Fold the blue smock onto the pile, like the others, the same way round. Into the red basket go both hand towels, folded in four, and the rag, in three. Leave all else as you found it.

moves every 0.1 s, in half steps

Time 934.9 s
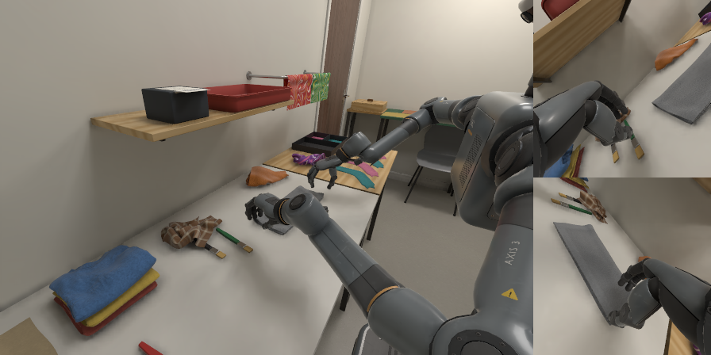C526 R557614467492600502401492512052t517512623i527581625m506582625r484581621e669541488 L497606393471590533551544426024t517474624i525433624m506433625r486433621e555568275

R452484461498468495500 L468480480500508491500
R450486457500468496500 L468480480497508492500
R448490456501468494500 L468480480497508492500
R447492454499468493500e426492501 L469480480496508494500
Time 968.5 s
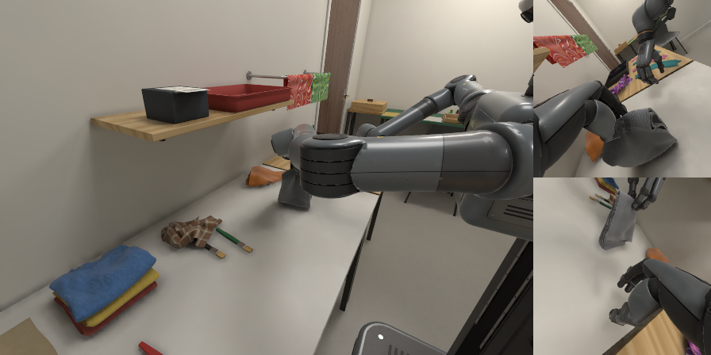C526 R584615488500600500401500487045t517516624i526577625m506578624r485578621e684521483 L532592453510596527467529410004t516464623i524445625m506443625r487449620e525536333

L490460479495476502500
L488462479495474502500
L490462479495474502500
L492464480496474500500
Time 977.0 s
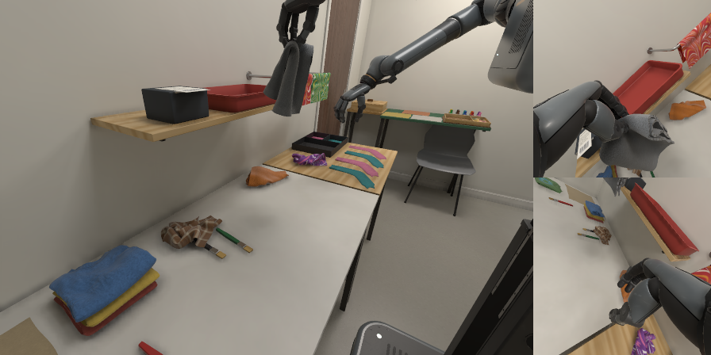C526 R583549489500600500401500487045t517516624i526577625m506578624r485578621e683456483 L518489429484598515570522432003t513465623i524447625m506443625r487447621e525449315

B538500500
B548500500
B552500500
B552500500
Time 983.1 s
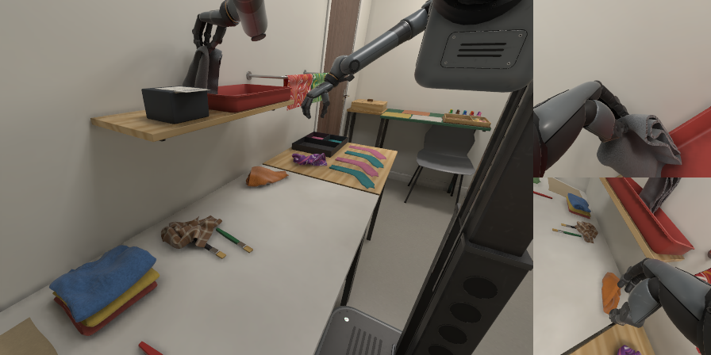C526 R553550507500600500401500487045t517516624i526577625m506578624r485578621e653456502 L450490474457585530570553452004t513465623i524447625m506442625r487447621e494460356

hold
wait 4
L506500496500500500500
L513500491499500497500e499492493
L520502487496500496500e499486488
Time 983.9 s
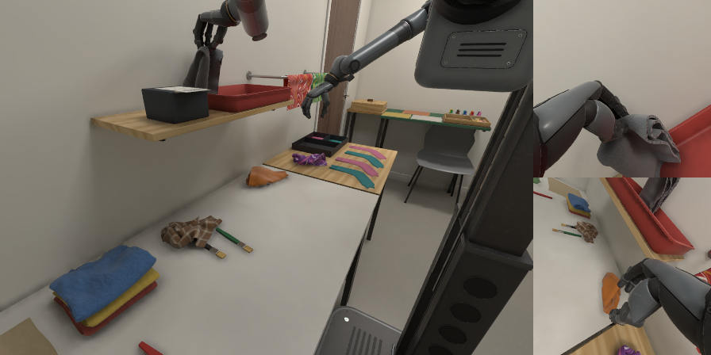C526 R553550507500600500401500487045t517516624i526577625m506578624r485578621e653455502 L451490473457586529571552452004t513465623i524447625m506442625r487447621e494460356

L526504484496500494500
L529508483495500493500
L527508482495500493500
L527510482494500490500
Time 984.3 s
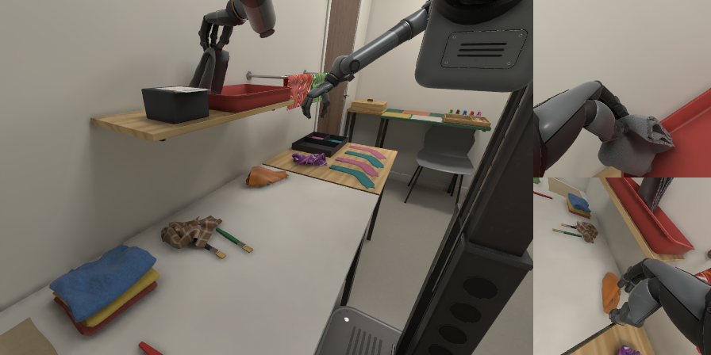C526 R553550507500600500401500487045t517516624i526577625m506578624r485578621e653456502 L457491470461588526573547450004t513465623i524447625m506442625r487447621e493458353

L526512484493498488500
L525514486492498489500
L525516486494500490500t510458478
L523518485494500490500e500490491
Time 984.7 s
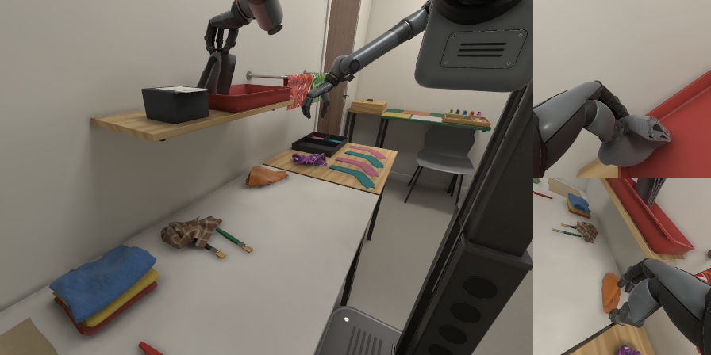C526 R553550507500600500401500487045t517516624i526577625m506578624r485578621e653456502 L463495466469592521577538448004t513465623i524447625m506442625r487447621e493458351

L522520486492500489500e500492496
L520520487492500489500e500494496
L520522487493500488500e500498496
L518522486491500487500e500504500
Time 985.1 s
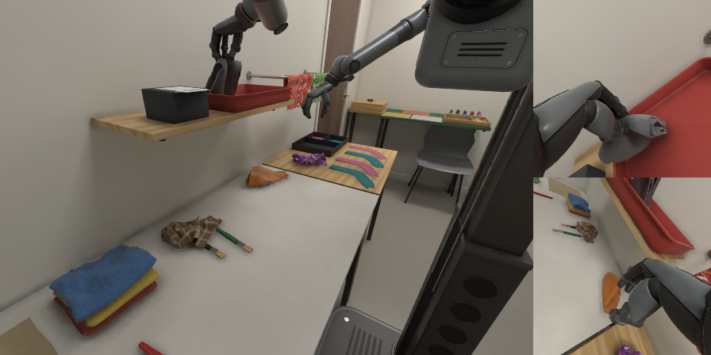C526 R553550507500600500401500487045t517516624i526577625m506578624r485578621e653456502 L467500463476596516579529446004t513465623i524447625m506442625r487447621e493456350

L519524489491500487500e500500500
L519526489491500487500e500500500
L516526490491500487500
L515528492491500487500
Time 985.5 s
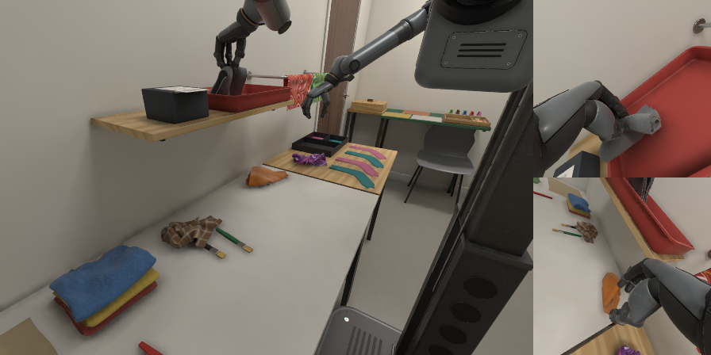C526 R553550507500600500401500487045t517516624i526577625m506578624r485578621e653456502 L471505460486599510581517444004t513465623i524447625m506443625r487447621e493457350

L512528493489500486500
L511528492487498485500
L510530494488500483500
L509530495489500481500
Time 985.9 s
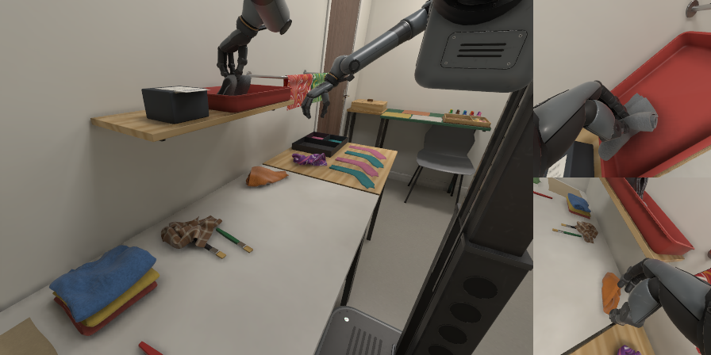C526 R553550507500600500401500487045t517516624i526577625m506578624r485578621e653456502 L474512459497600502583503444004t513466624i524448624m506443625r487448621e493458352

L506530496487500480500
L504528497486500482500
L503528499486500482500
L500530500486500482500
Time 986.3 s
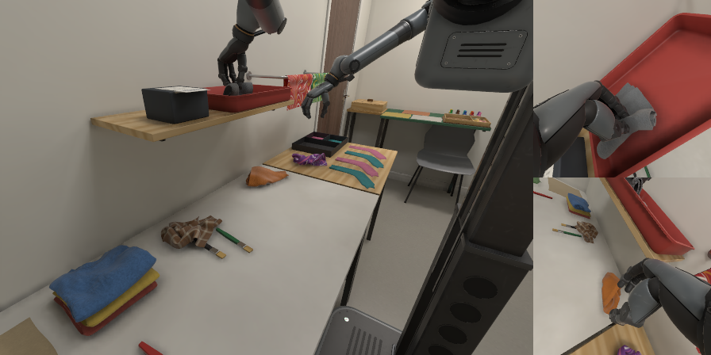C526 R553550507500600500401500487045t517516624i526577625m506578624r485578621e653456502 L476518458511599492582486444004t513466624i524448624m506444624r487448620e494460356

L499528502489500481500
L497522501492500485500i498523488
L498516499492500489500e504500515
L498510499
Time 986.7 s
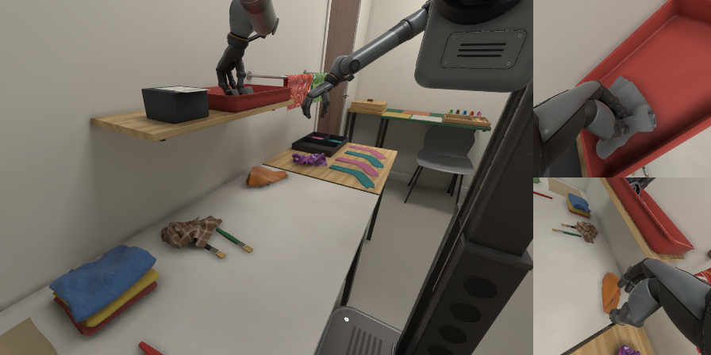C526 R553550507500600500401500487045t517516624i526577625m506578624r485578621e653455502 L476523458522596485579473446004t513466624i524449624m506444624r487449620e494462360

Lt510456477
hold
L501500498
hold
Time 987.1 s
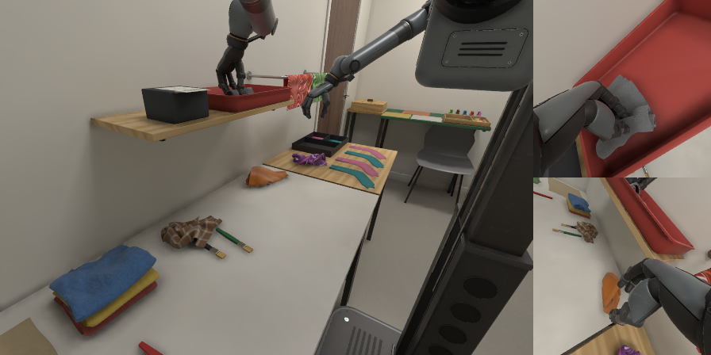C526 R553550507500600500401500487045t517516624i526577625m506578624r485578621e653455502 L476523458523596484579473446004t513466624i524449624m506444624r487449620e495462361

L497500501
L494500504
L490500506
L488500507
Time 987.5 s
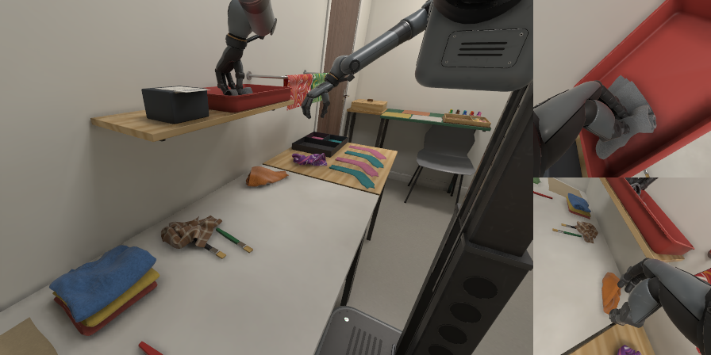C526 R553550507500600500401500487045t517516624i526577625m506578624r485578621e653455502 L474523458523596484579472446004t513466624i524449624m506444624r487449620e495462362

L487500509
L487500509
L488498507
L488498507
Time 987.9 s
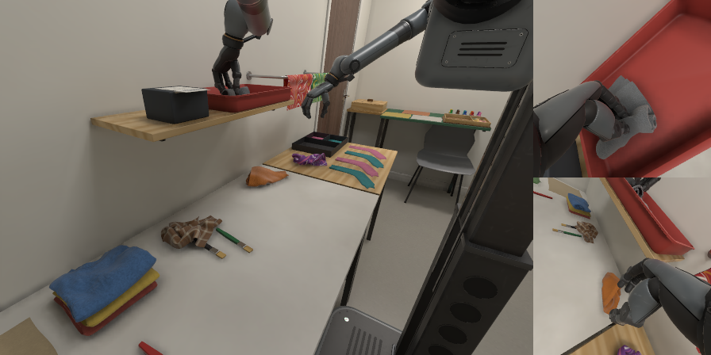C526 R553550507500600500401500487045t517516624i526577625m506578624r485578621e653455502 L472523460523596484579472446004t513466624i524449624m506444624r487449620e495462364

L490500506
L493500505
hold
hold
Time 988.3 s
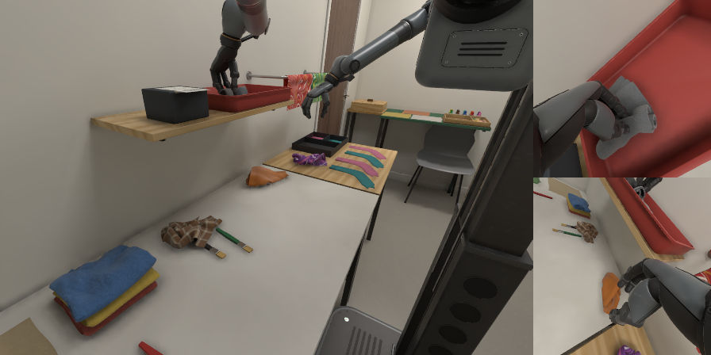C526 R553550507500600500401500487045t517516624i526577625m506578624r485578621e653455502 L470523461523596484579472446004t513466624i524449624m506444624r487449620e496462365

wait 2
Lt508463482i499517491m500509495r500500499
Lt505487495i500498499m500495500r499487501
Lt504514500i502476501m500482500r498476501
Lt504522500i503473500m500479500
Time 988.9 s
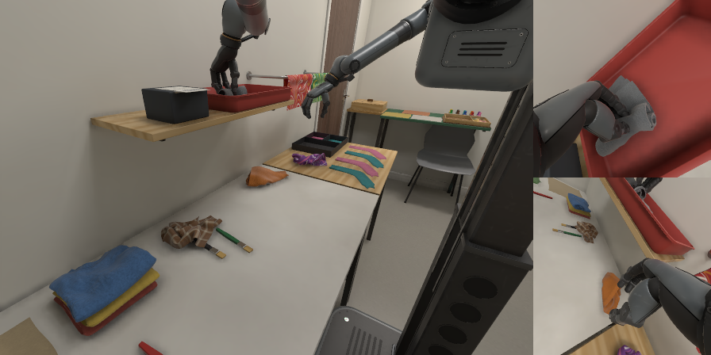C526 R553550507500600500401500487045t517516624i526577625m506578624r485578621e653455502 L470523461523596484579473446011t514467623i525441625m506437625r486437621e496462365

Lt503525500i503474499m500480500r499487500
Lt501514499i502482498m500489500r499490500
Lt500504500i501488499m500494500
hold
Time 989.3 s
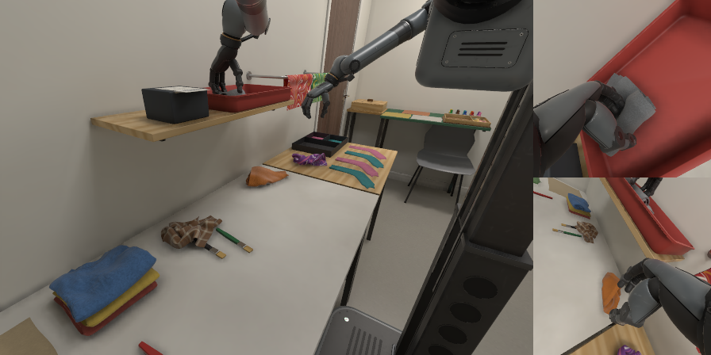C526 R553550507500600500401500487045t517516624i526577625m506578624r485578621e653455502 L470523461523596484579473446056t517489623i527415623m506418624r484420621e496462365

hold
Lt500499500i500499500
Li500500501
Li500501501m500500501
Li500502501
Li500502501m500501501
Li500503500m500501500
